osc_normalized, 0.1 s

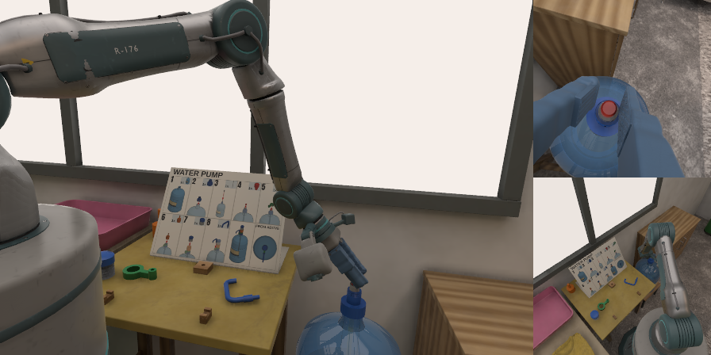R 553 -435 81, 9 -67 -74, -99 -13 -1, 27. Base. Camera -159 -501 465, 90 39 -21, 41 -91 3

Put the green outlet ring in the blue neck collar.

[-0.001, 0.011, 0.014, 0.000, 0.000, 0.000, 0.39, 0.000, 0.000, 0.000]
